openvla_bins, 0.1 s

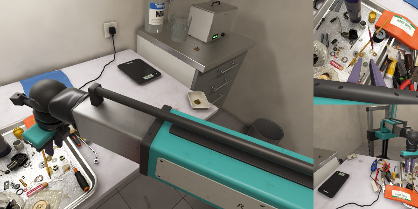R -329 138 579, -38 58 72, 41 -59 69, 25. Camera 588, 9 -73 -68

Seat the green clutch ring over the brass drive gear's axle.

129 133 132 128 128 128 49
